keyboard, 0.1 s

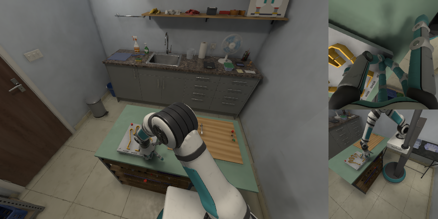R -108 835 398, 8 100 6, -65 9 -75, 1, tips 0 -9 143, 99 -32 140, 7 7 144, -6 4 143, -96 -31 142. Base. Head 11 44. Camera 1713, 0 70 72, 100 0 0

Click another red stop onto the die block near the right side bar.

> r2 thumb 0 -1 0 middle -2 -1 -2
